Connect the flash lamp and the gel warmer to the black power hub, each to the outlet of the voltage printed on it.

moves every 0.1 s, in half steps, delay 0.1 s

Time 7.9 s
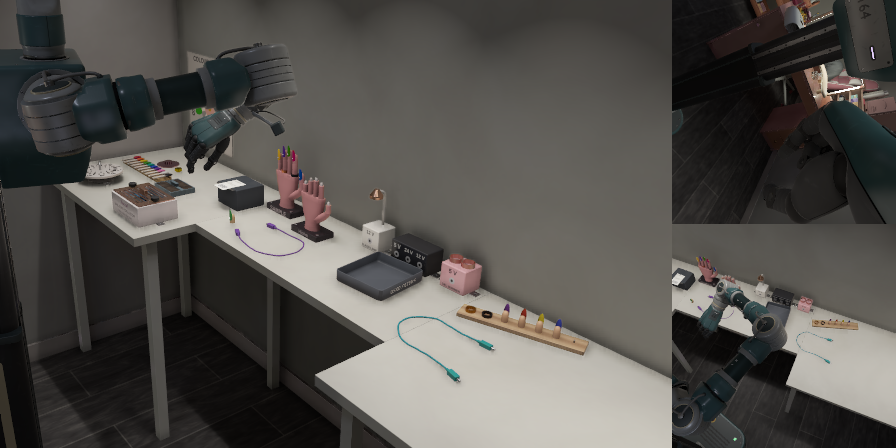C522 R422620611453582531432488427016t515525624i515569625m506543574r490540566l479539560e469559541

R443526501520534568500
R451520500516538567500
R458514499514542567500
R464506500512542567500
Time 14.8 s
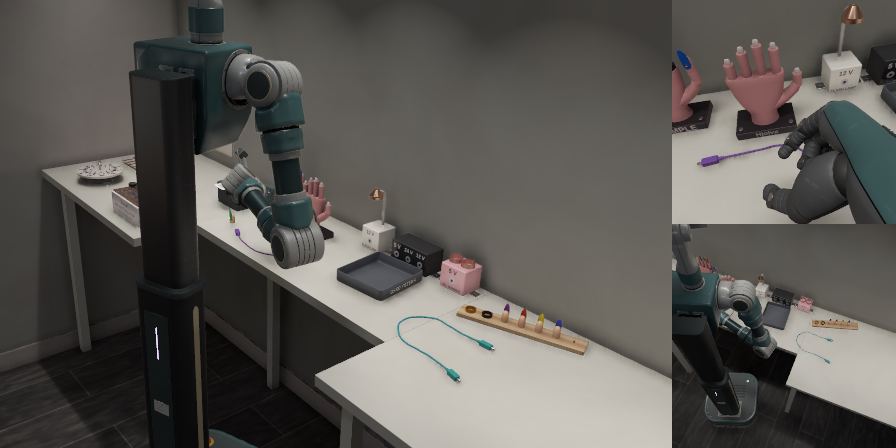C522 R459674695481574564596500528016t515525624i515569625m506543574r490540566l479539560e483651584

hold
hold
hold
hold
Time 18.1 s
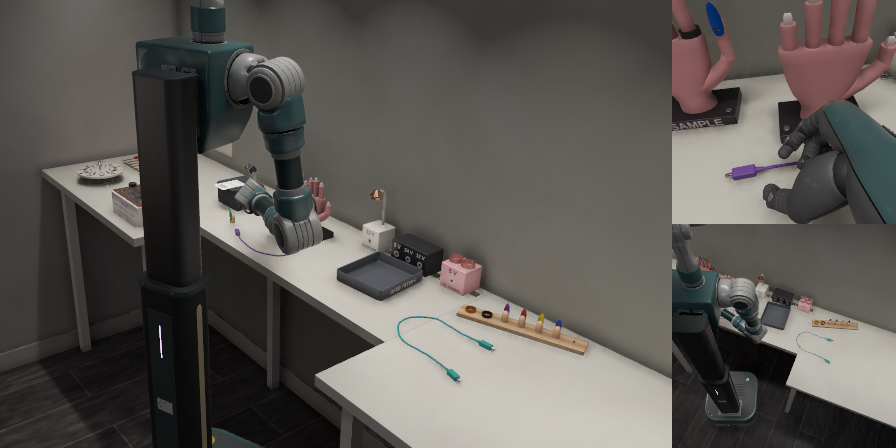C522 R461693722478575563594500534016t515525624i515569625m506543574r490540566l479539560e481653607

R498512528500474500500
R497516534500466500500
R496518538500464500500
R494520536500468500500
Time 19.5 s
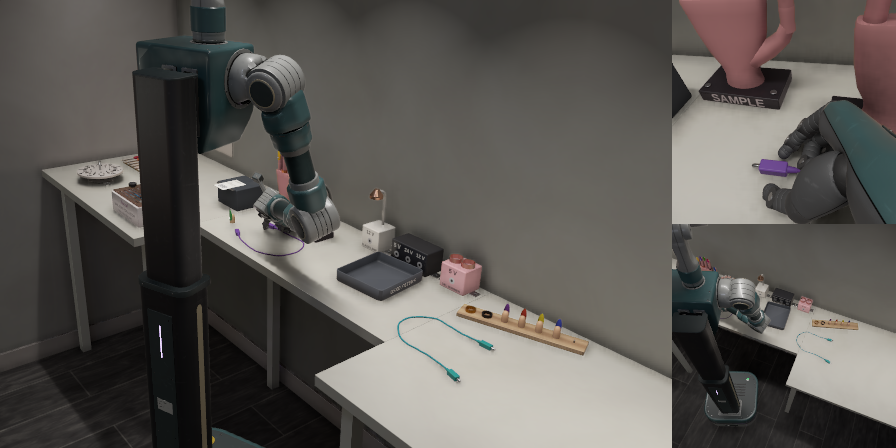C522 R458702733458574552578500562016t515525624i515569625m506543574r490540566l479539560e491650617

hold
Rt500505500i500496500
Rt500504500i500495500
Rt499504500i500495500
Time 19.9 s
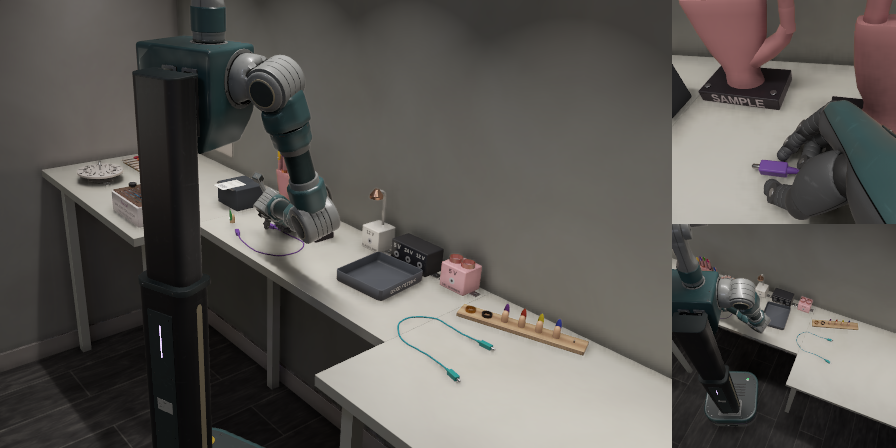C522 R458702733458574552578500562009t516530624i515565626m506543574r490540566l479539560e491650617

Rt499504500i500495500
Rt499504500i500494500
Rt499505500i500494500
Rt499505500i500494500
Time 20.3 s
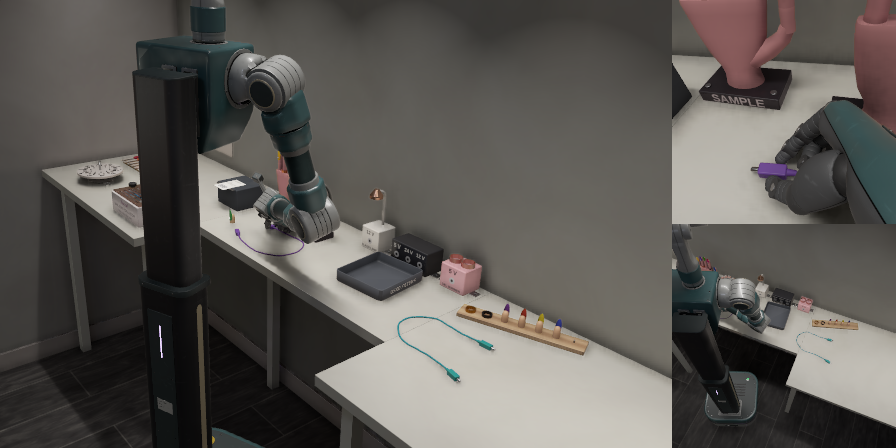C522 R458702733458574552578500562003t516534625i516560626m506543574r490540566l479539560e491650617

Rt500502499i501496499
Rt500506497i501493497m500500499r500500499l500500499
Rt500511496i502489495m500500497r500500497l500500497
R498498498t500513496i502488496l501500497
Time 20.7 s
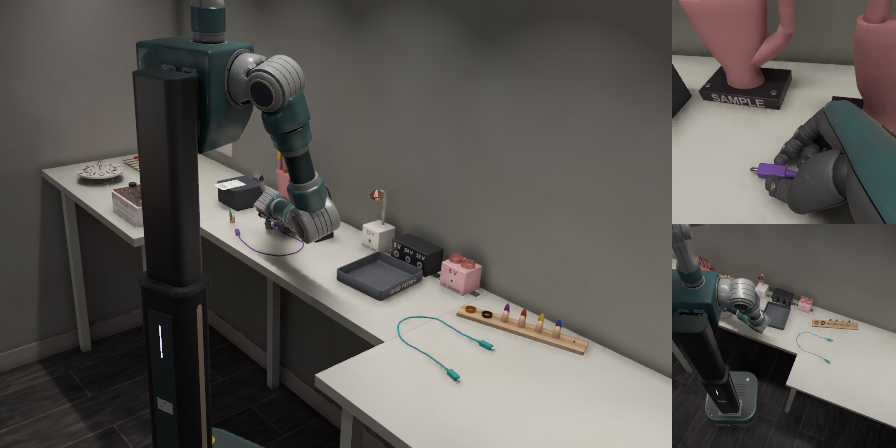C522 R458702733458574552578500562002t516534624i516558625m506544573r490540565l478539559e491650617

R498492498i502489496m500500497r500500497
R497480493500504500500t500510497i501491497m500500497r500500497l501501497
R496470485500510500500t500506498i500494498m500500497
R496464471500518500500t500505499i500495499m500500497r500500497l500500498
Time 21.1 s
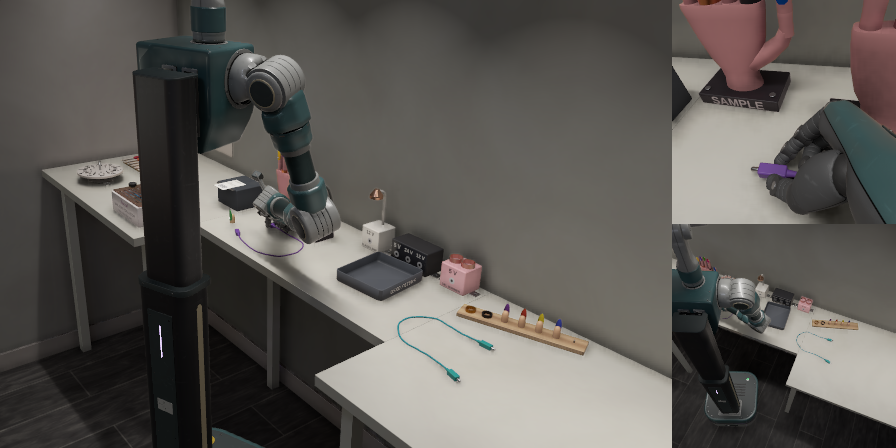C522 R458699731460574553580501560001t515534624i516558625m506544569r490540561l479540555e491650615

R497464457500528498500i501495499m500500497r500501498l500501498
R498466449500534498500i501494498
R501468445500536500500t501508498i501493498r500501499
R510474447502536500500t501509497i501492497m500501498r500501498
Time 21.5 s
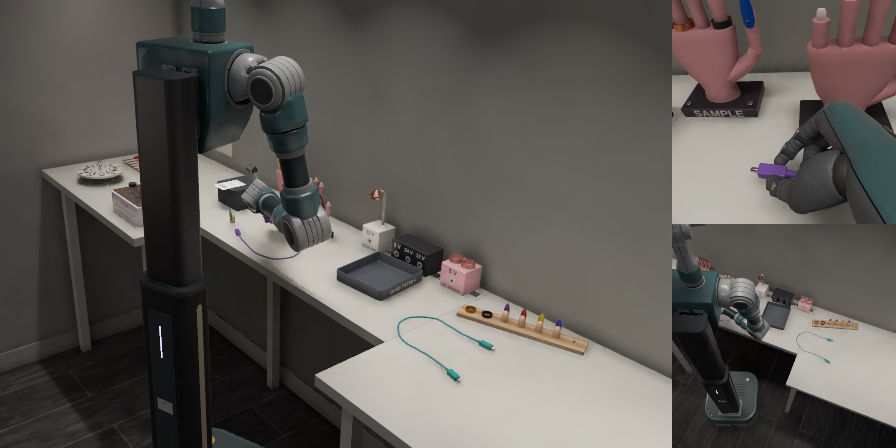C522 R459692722472575560591500542002t515534625i516558626m506544566r490541559l479541553e484653607

R519482446500536498500t501510497i501491497m500501498l500500499
R529488448500536498500t501511497i502490497m500501498r500501498l500501498
R535492447500536500500t501512496i502489496m500500498e479502466
R541494448500536500500r499501498e483500467
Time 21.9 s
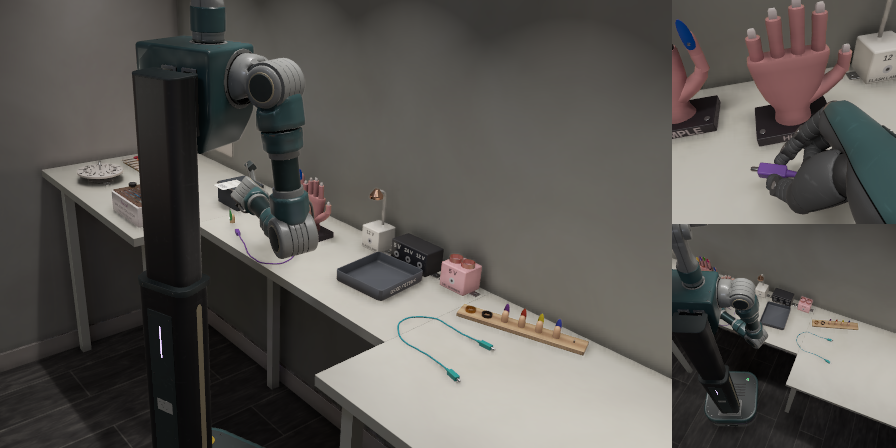C522 R465689712488574566598501518002t515535624i516558626m506545564r490542557l478542551e478654598

R543494448500538498500e483500469
R541494448500538498500m500500499
R541494446500536498500
R543494444500536500500
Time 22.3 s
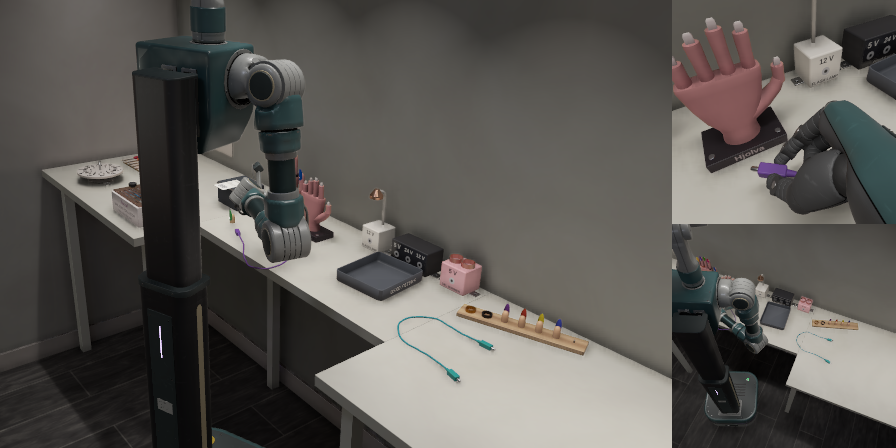C522 R475688701505574567600500492001t515535624i516558625m506545563r490543556l478542551e474654592

R545494444500536500500
R547496447498536498500t501510497i501490497
R548498451498536498500t501509497i501491497
R555500462500538498500t501505498i501494498m500500501e490500496
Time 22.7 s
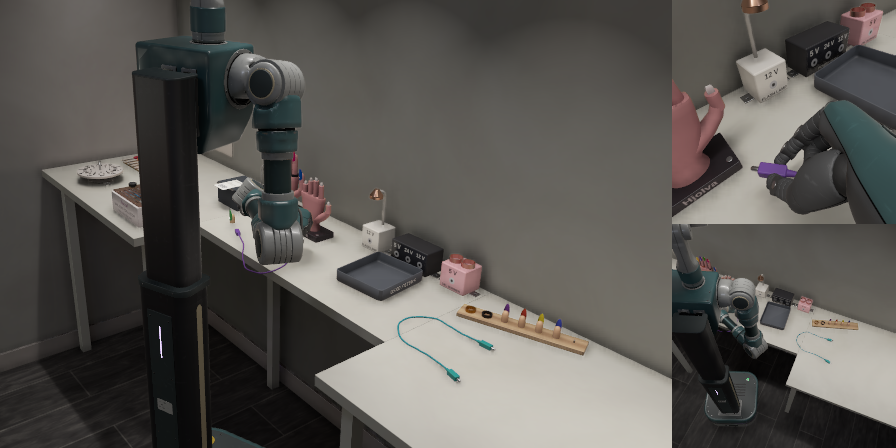C522 R485687690522574563595500468001t515535624i516558626m506545563r490543556l478542551e471653587

R561508475500538500500t501504499i501495499m500500502r500500501l500499501e494502511
R568512491500536500500t501505499m500499503r500500502l501499502e498504528
R573516499498536500500
R577518502498536500500
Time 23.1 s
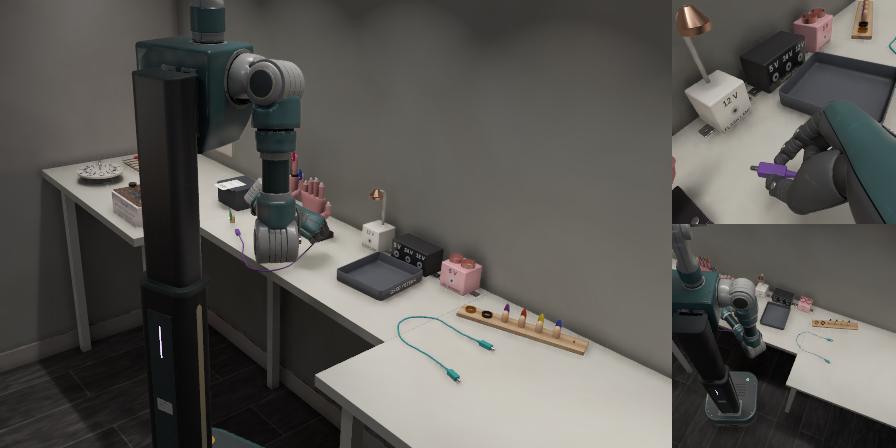C522 R498689686535574557585501448002t516534624i516559626m506544565r490542558l478541552e470653589

R576520504500536500500m500500501r500499501l500499501
R574520508500536498500
R569522513500534498500
R556520517498528500500t500506498i501493497
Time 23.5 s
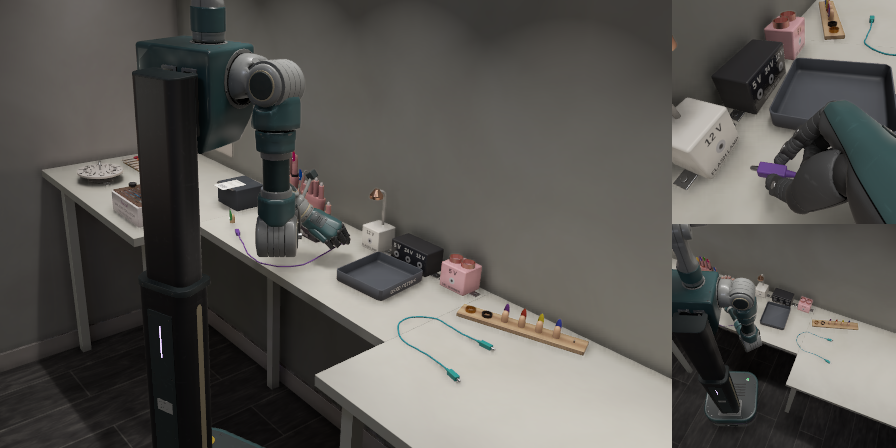C522 R516694687550574545567500426002t516534624i516559626m506544566r490541559l478540554e470654602

R538516516500520500500t500505499i501494498
R518508511500512500500t500506498i501494498
Ri500495499
Rt500506498
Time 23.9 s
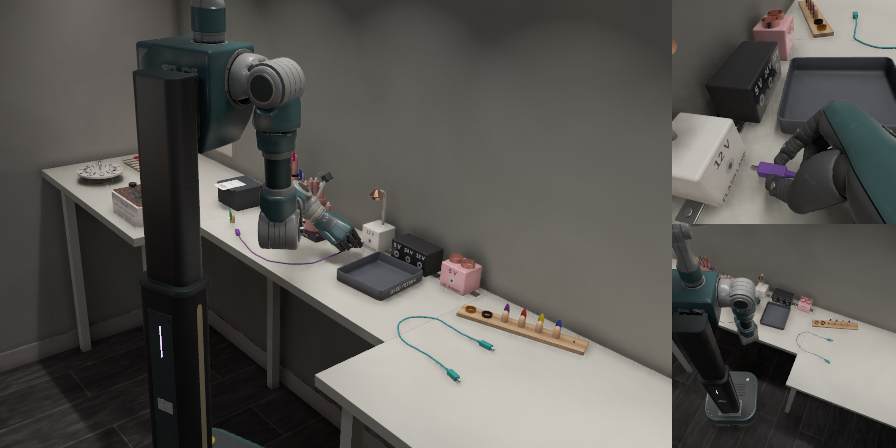C522 R521696690554575540559500420002t516534624i516558626m506544566r490541559l478540554e471654609

hold
Rt500505499i501494498
R500500502
R503500507500504500500e510498514
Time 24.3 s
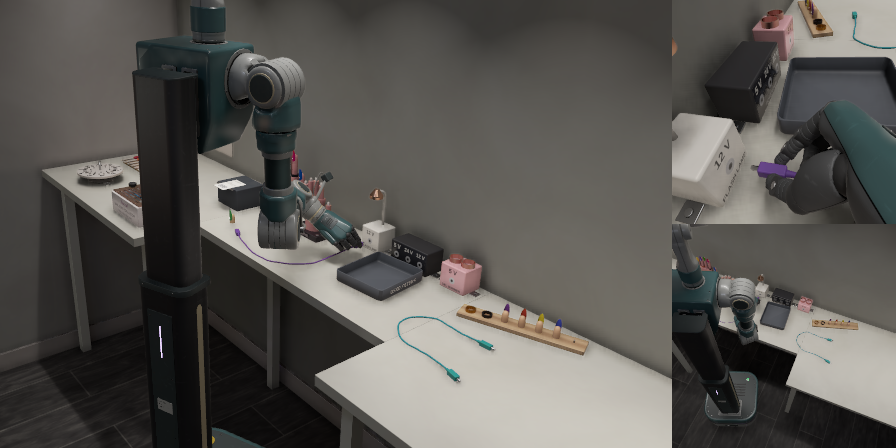C522 R521696690553575540560500420002t516534624i516558626m506544566r490541559l478540554e471654609

R508500513498506502500
R511500518498506502500
R513500520498506502500
R510500514
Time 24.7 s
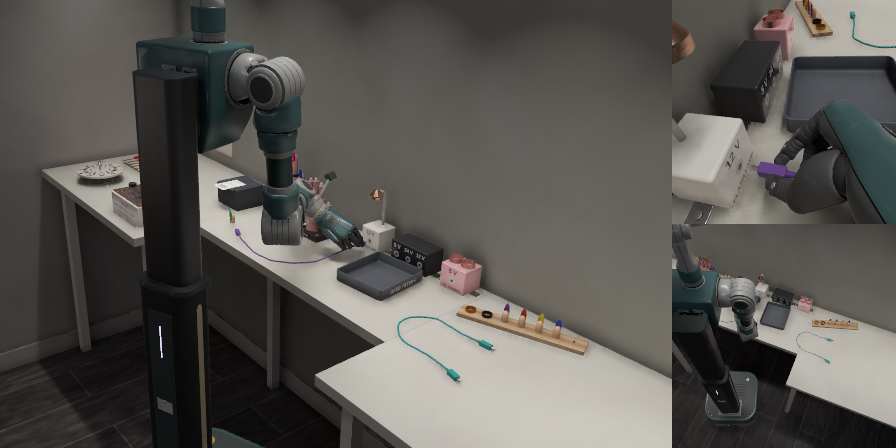C522 R524697692554575537557500418002t516534625i516558626m506544566r490541559l478540554e472654613

R507498507
hold
hold
hold
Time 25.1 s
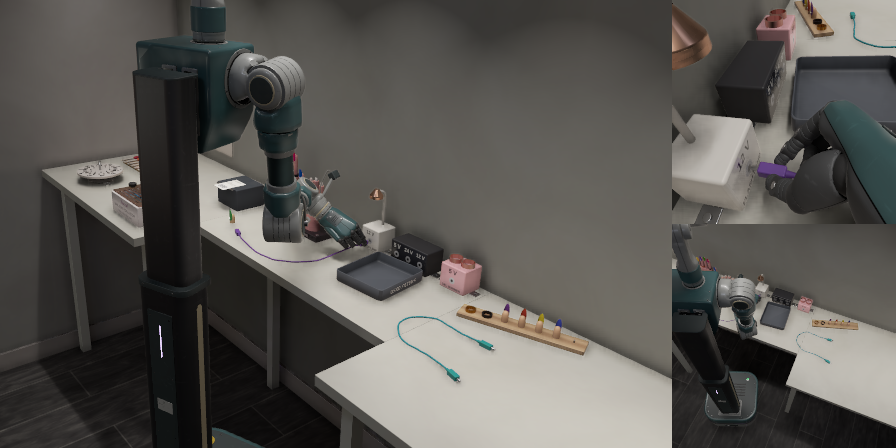C522 R525697694554576536555500417002t516534625i516558626m506544566r490541559l478540554e473653616

R498498500500498500500
R498498502500496500500
R500498502500496500500
R501498504
R505498505
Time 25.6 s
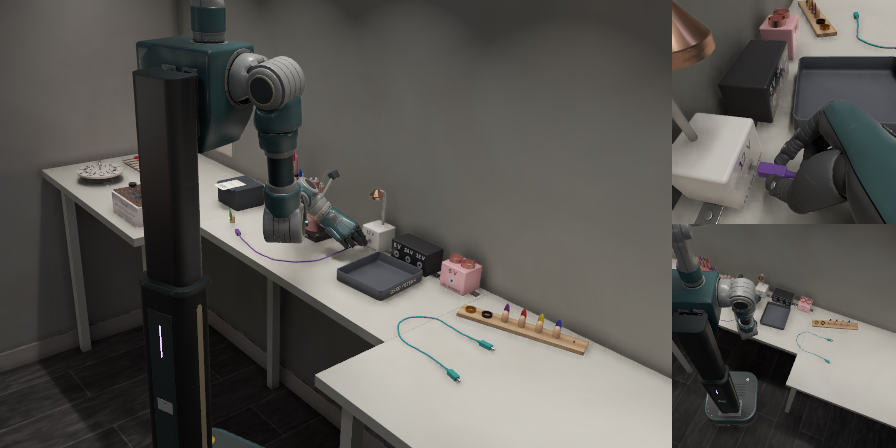C522 R525696694554576537557500418002t516534625i516558626m506544566r490541559l478540554e473653616

R505498507
hold
Rt501507498i501493498l501501500
Rt502508497i502492497m500500499r500501499l501501499
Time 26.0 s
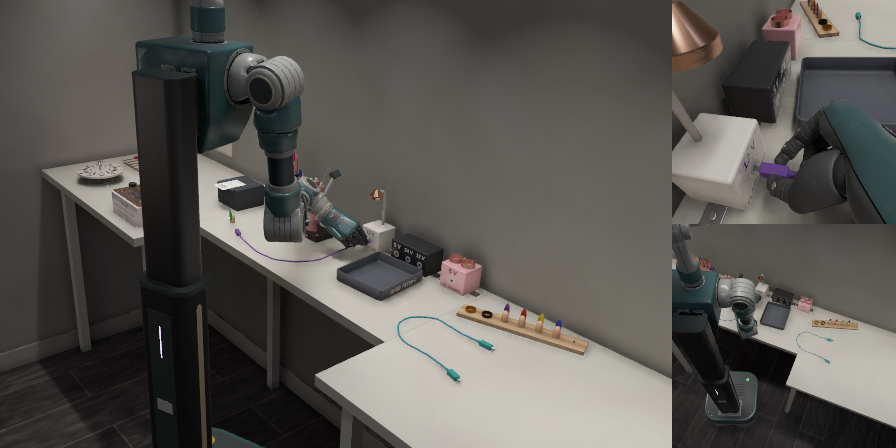C522 R526696695553576537557500418002t515535624i516559626m506544566r490541559l478540554e474653617

Rt502509497i502491497m500501498r500501498
Rt502510497i502489496l500501498
Rt502511497i501488496m500501498r500501498
Rt502513496i502486495
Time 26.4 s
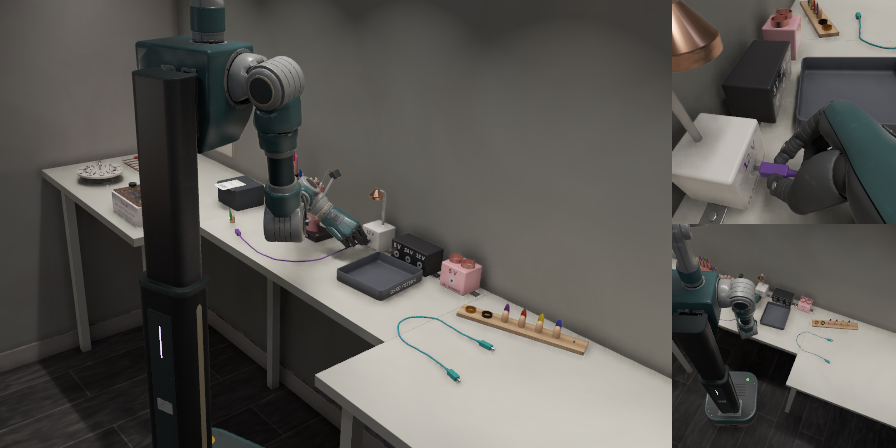C522 R526696695553576537557500418001t515535624i516558625m507545564r490543557l478542551e474653617

Rt503522492i504478491
R501500504t505528488i506472487
R503502507
R505502507i506472486
R507500509i506471486m500500499
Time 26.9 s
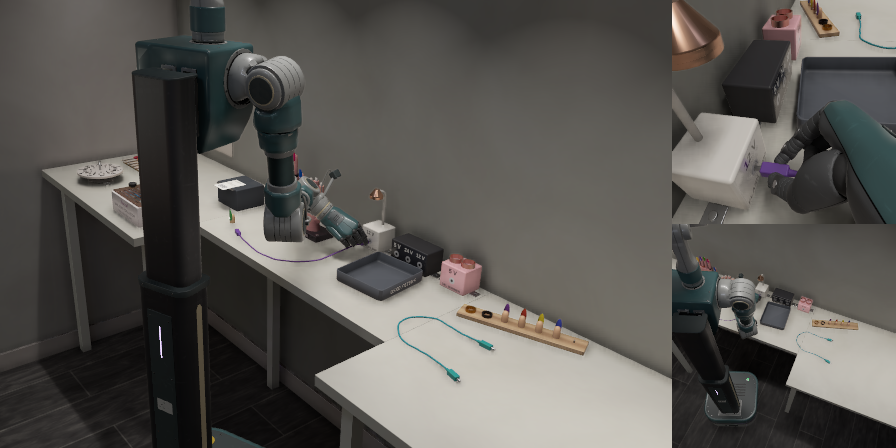C522 R526697695553576537557499418000t515537624i516558625m507545564r490543556l478542551e474653617

R508500513502502498500
R510500516
R512500516
R514500516500500500500
